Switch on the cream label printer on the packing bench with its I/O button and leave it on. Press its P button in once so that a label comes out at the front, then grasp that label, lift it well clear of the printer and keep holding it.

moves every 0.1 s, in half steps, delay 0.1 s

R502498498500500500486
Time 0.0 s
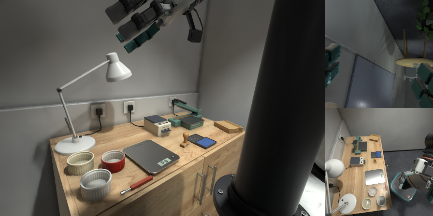C515 R480488327423561482519495402120e603391268

R510504512504498499500
R520512532509498496471
R529522552514496492500
R536528566516494489482
R541532575519494487500
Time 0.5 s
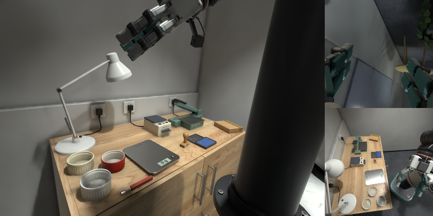C515 R486493338427567485522503403081e596389271

R545536582523494486481
R548538587525494486500
R548540587525494485482
R548540587528494483500
R548538589528494483482
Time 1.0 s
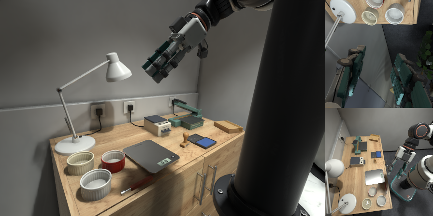C515 R497503359435576496529519406049e586386280

R548538591528494483500
R546540590528492481481
R546538588528492481500
R546538588530494481484
R546538588530494481500
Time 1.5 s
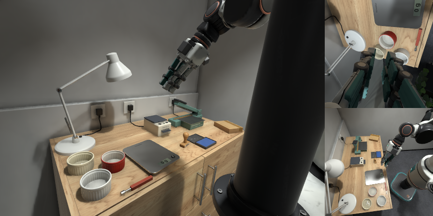C515 R511516387449585514541539418009e576386300

R546538590528494481490
R543538592528494479500
R540538589528496479500
R537536584528496479500
R535534584529496477500
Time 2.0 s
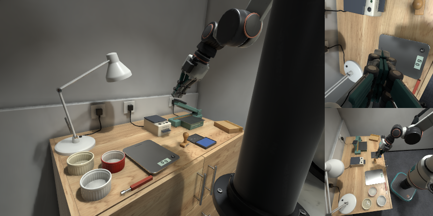C515 R522528412463586534554550432000e570391319

R534532580527498479500
R531528573524498480500
R527524562521498484500
R521520551519500487500
R512512531512500490500
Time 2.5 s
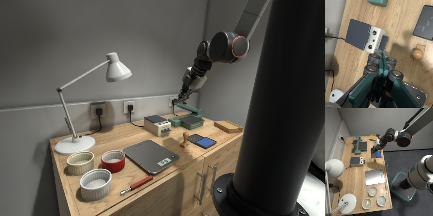C515 R529536430475583550563553443000e566396333

R504502511
R502496500502500498500
hold
hold
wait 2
R503494496
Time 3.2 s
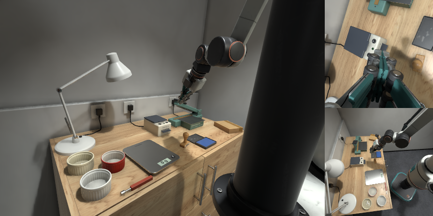C515 R530537433478582553565553446000e565398336

hold
hold
hold
R500498498
R500506498e499512504
R502520498e500526502
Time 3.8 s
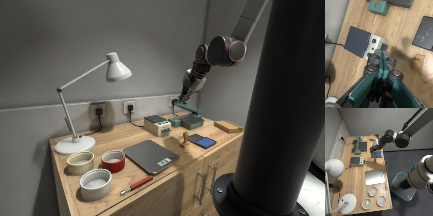C515 R530537433478582553565553446000e565399336

R502534498e499538504
R502544498e496544509
R502544498e496544511
R503536496e499540504
R501536496e500542502
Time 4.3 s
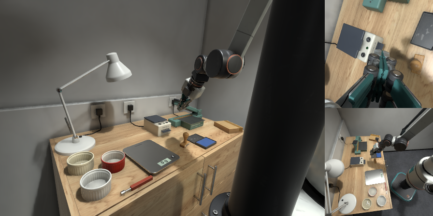C515 R530548433478582553565553446000e564410337

R501538496e500544502
R502538498e500544502
R502540498e499544504
R502538498e499542504
R500530498e500538498
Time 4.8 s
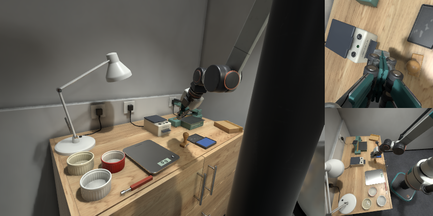C515 R530560433478582553565553446000e564422338

R500520498e504530489
Re503516494
hold
hold
R502498498
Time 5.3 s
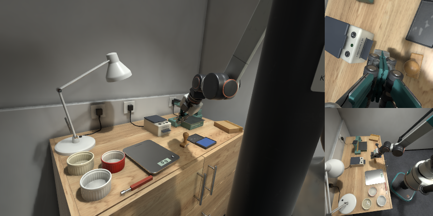C515 R530564433478582553565553446000e565425336

hold
R500498502
R488500512
R475502526
R460504541500502500500
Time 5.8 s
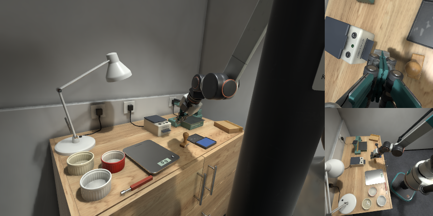C515 R529564434478582553565553446000e564426337

R447506553
R440508558
R442508558
R445512551
R454516538
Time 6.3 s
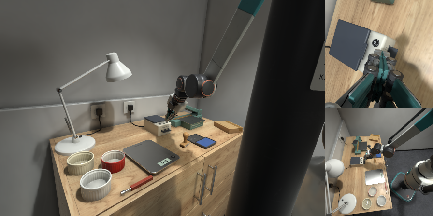C515 R514567449479582553565553445000e557433346

R472518521
R486522508
R496522501
R500520500500502500500
R502510498
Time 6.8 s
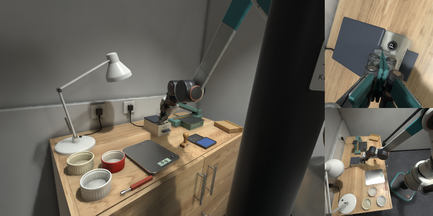C515 R506573455478582554564553445000e551439353

R502508498500500500500
hold
hold
R504488503
R511470508
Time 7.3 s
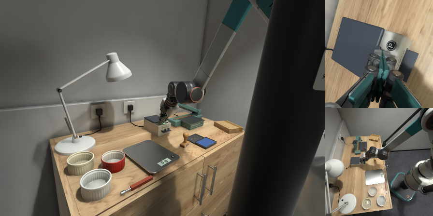C515 R507573455478581554563554444000e552439352

R536472525
R556486539
R549504540
R533514529500502500500
R518520514
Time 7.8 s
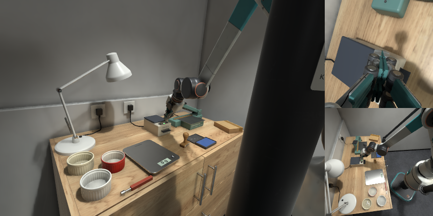C515 R516571464479582553564553444000e557440355

R506522501
R500514498
R500510498
hold
hold
